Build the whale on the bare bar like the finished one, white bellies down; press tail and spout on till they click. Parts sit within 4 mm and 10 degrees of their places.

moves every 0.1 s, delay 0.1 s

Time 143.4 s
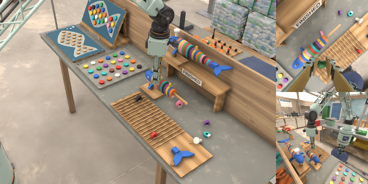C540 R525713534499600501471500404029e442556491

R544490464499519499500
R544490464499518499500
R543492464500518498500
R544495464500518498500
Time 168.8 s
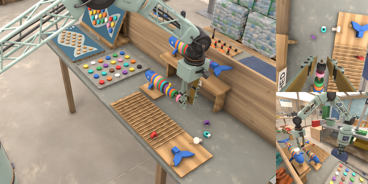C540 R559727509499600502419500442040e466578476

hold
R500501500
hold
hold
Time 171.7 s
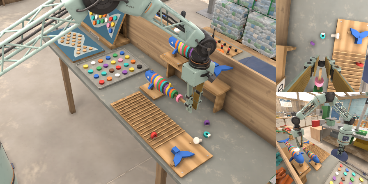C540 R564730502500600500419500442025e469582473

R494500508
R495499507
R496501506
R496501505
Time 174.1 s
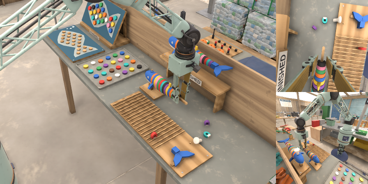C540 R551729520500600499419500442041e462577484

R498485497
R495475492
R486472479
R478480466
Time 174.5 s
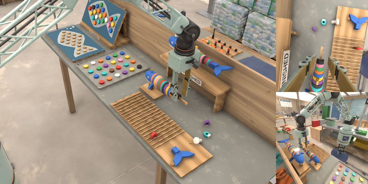C540 R549722518501600500419500442050e459573483

R472493457
R471502455500499501500
R471511455
R471512455
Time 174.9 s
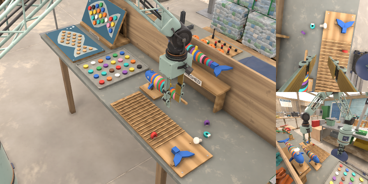C540 R539720501502600500419502441050e453559473

R471514456
R472516457
R473522459
R475527463
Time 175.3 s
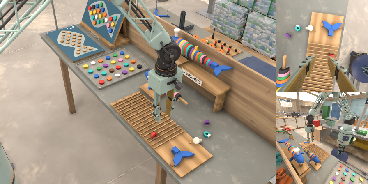C540 R527727483501600501419502441050e451553463

R482529474
R490527485
R497517494499500501500
R499507498
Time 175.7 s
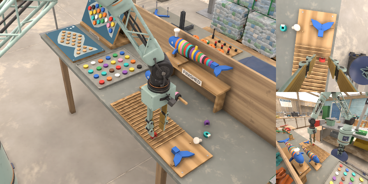C540 R520738473501600500419501441050e454555458

hold
hold
R500510500
R500519500
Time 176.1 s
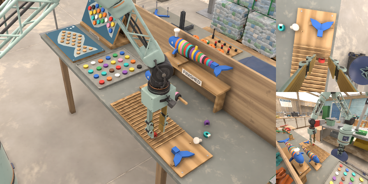C540 R520739473500600500419500441050e455556458

R500524500
R500520500
R500511500
R500505500
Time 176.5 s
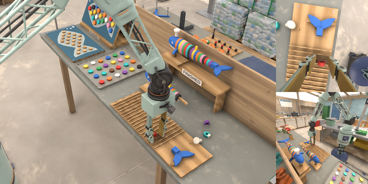C540 R520747473500600500419500441050e459562459

hold
hold
R500500500500500500460
R500500500500500500460
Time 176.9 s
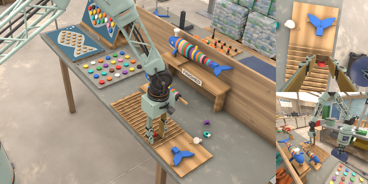C540 R520748473500600500419500441050e460563459

R500500500500500500460
R500500500500500500460
hold
hold
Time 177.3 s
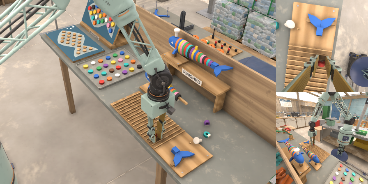C540 R520748473500600500419500441025e460563459

R501498501
R506489505
R514480510
R527478517
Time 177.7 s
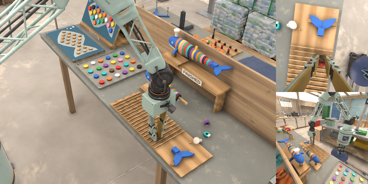C540 R522745474500600500419500441023e459562460

R537481524
R543485528
R544486530
R544487529
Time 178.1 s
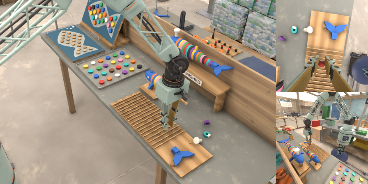C540 R537737484499600499419498441023e460564463

R543487529
R543487529
R543488529
R537490524
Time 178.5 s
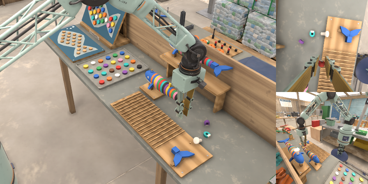C540 R554731496498600499419498441023e465573469

R528492518
R516496510
R506499504
R500501501501501499500
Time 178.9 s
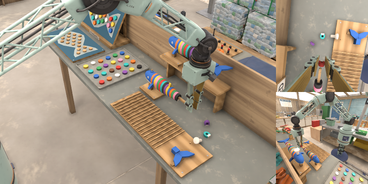C540 R564728502499600499419499441023e469582473

hold
hold
hold
hold
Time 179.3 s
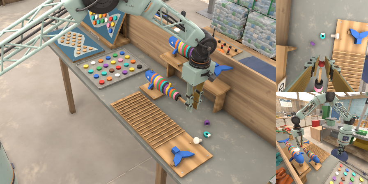C540 R564728502500600500419500442023e468581473

R497500505
R493500509
R492500510
R494500508
R496500506
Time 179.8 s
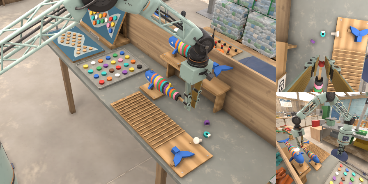C540 R562728505500600500419500442023e467580474

R495500506
R492500510
R490500513
R488499516
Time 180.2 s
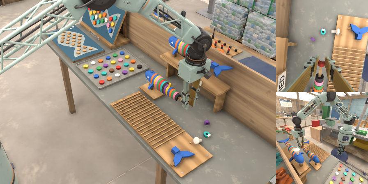C540 R560729508500600500419500442026e466579476

R487500518
R487500517
R489499515
R493500510
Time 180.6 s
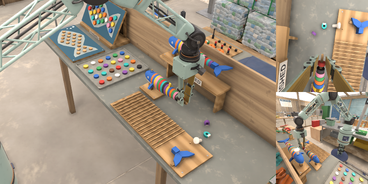C540 R555728514501600500419500442028e463577480

hold
hold
hold
hold
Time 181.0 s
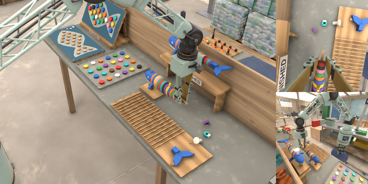C540 R553728517500600500419500442028e463577482

R500499500500500500520
hold
R500498500
R501497498
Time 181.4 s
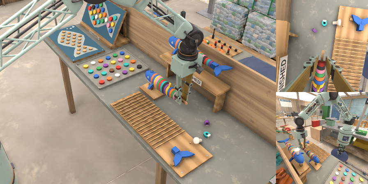C540 R553728517500600500419500442030e463577481

R507497491498500499500
R514498483496500497500
R521505475492500494500
R525512469488500492500
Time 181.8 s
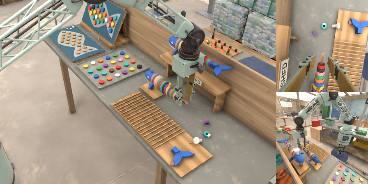C540 R556727513502600498419500442049e463577480

R526517468485500490500
R525517469484500488500
R524517471484500487500
R524517472483499487500
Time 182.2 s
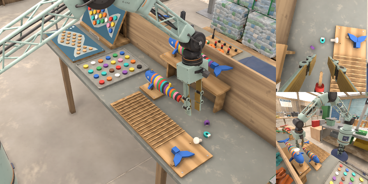C540 R566733500513597481418499442049e466582482

R525517470483499488500
R525518470484500488500
R524516472487500489500
R518514478490499492500
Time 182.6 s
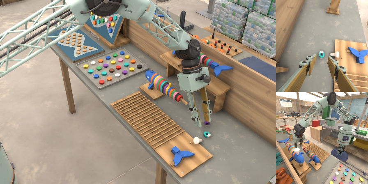C540 R576740488527588462419499442049e469591486

R511507487493499495500
hold
hold
hold
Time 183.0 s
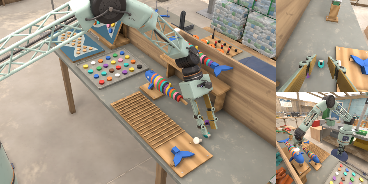C540 R581744482533583454419499442049e471597487

R500506500500497499500
R499512500500494499500
R499517500
R500517500500497500500
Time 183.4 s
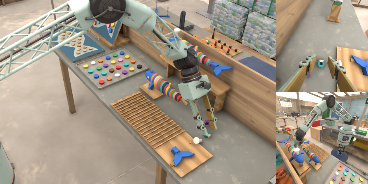C540 R581746482535582455421500438049e471596488

R500511500
hold
hold
hold
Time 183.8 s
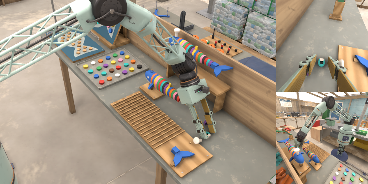C540 R581750482537582456423500436049e472599488

R500501500500500500460
R500500500500500500460
R500500500500500500460
R500500500500500500465
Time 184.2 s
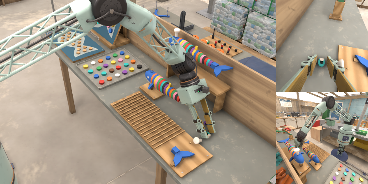C540 R581750482537582456423500436034e472599488

hold
hold
R500499500
R498491502503500502500
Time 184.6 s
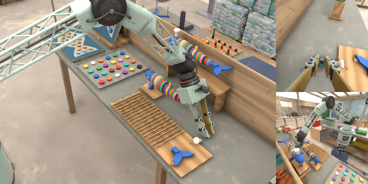C540 R581750482537582456423500436022e472599488

R496483504506500504500
R494481506510501508500
R493488507514501511500
R494493507517501513500
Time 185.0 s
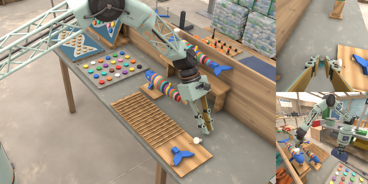C540 R579745484533586461423501437022e470593485

R495493507518500513500
R495493507519500513500
R495495507519500513500
R494495507518501513500
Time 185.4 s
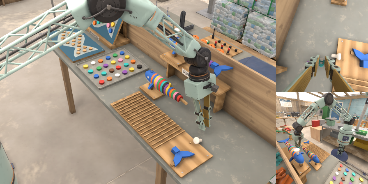C540 R577742487517597481422501438022e472590475

R495495507518501513500
R495495507518501513500
R495494506519500513500
R495495507519500513500
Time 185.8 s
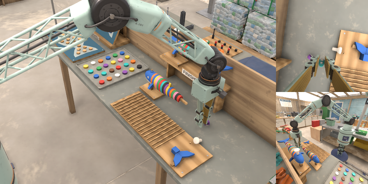C540 R574740490500600503421502439022e477593464

R495495507519501513500
R495495506518501513500
R494495506518500513500
R494495506518500513500
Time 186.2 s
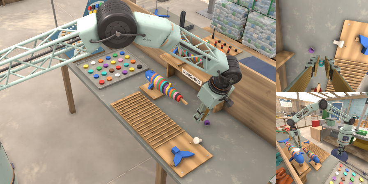C540 R572738492483595526420502440022e483603454

R494495507518501514500
R494495507519501514500
R494495507519501514500
R493494507519501514500
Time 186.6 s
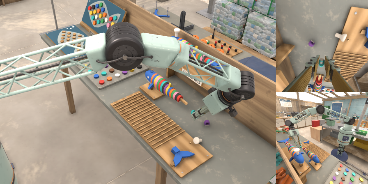C540 R570736495468583546419501441022e489619446

R492494507518500514500
R492494507516500512500
R493495506513500510500
R496497504509501506500
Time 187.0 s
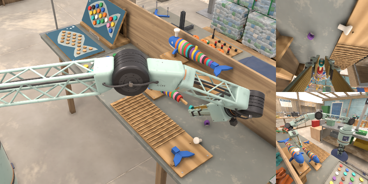C540 R567733498455565562419500441022e493639440

R499500502
hold
hold
R496499505
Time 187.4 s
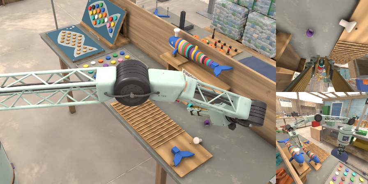C540 R566732499453557567419500442022e494646438

R493499510499500500500
R492499511
R494500508
R495500506
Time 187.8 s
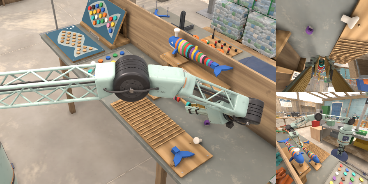C540 R564732502453557567418500442022e494641440

R494499507
R490500512
R486500518
R484501521
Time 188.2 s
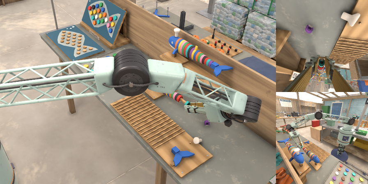C540 R562732504454558567418500443023e493636441

R487499517
R492500510
hold
hold
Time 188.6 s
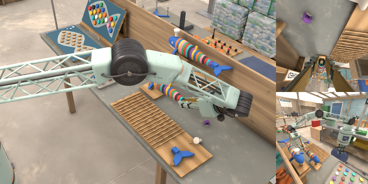C540 R557732512453558567418500443025e491630445

R500499499501500500520
hold
R500498499
R502496499499500500500
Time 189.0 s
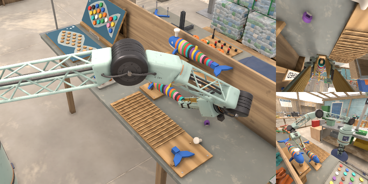C540 R557732511453558567418500442026e492630445

R508487495497501500500
R517477490494503499500
R526476484489506497500
R530482483485508496500
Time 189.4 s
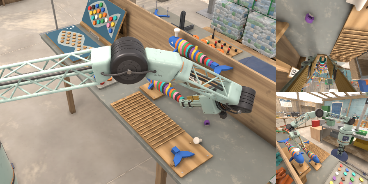C540 R560727510455561565417498444046e491628445

R531486483483509495500
R529490483483510494500
R528497484483511494500
R527504484483512493500
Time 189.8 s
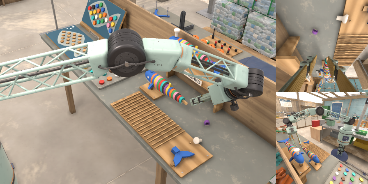C540 R572721502466576555411492455046e489620445

R524515486484512493500
R519524489484512492500
R515533492484513491500
R509536496485513491500
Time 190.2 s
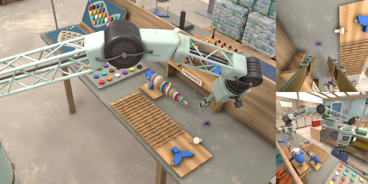C540 R582726496480589542404492472046e487614448

R505536497487511491500
R503532498489509492500
R500519500
R500508501496502497500
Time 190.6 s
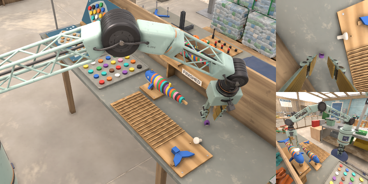C540 R585740495494596529401498488046e485607454

hold
hold
R500511500
R500522500
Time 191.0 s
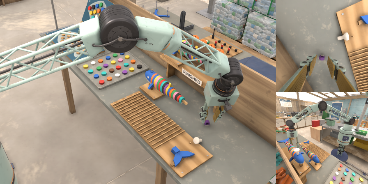C540 R585742495497597526401500490046e484606456

R500527500
R499522500
R500511500
R500504500
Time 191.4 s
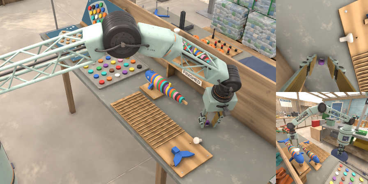C540 R585750495497597526401499490046e486612456

hold
hold
R500501500500500500460
R500500500500500500460
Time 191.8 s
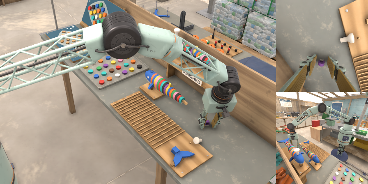C540 R585751495497597526401500490046e486612456

R500500500500500500460
R500500500500500500464
hold
hold
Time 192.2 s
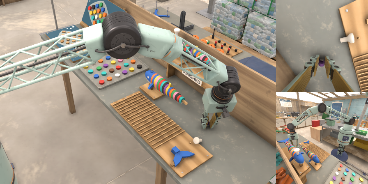C540 R585751495497597526401500490022e486612456

R499498500
R495488502500498500500
R490476503500494500500
R483471505499489500500
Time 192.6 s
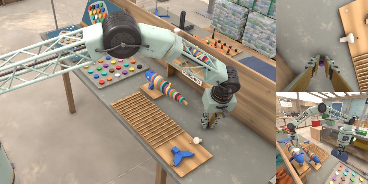C540 R584750495497597526401500489020e485610456

R478474506499484501500
R477479508499481501500
R478480508499481501500
R478481508500481502500
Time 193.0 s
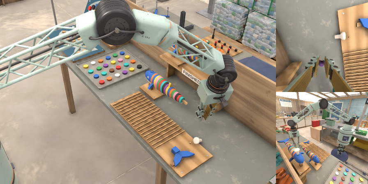C540 R576739498494597524405501470020e481599458

R477482507500482502500
R479482506500484502500
R481484506500488502500
R489491504500493502500
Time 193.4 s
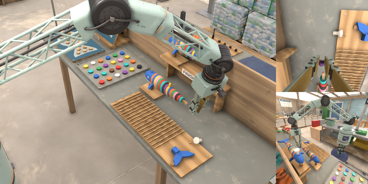C540 R567731500488597522415501447020e477592461

hold
R500501500
hold
R499500501
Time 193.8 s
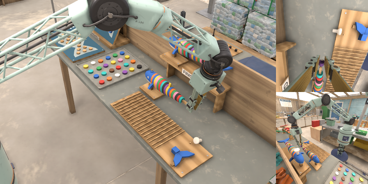C540 R564729501485597521419500442020e476590462

R496500505
R493500510
R493500510
R495500508
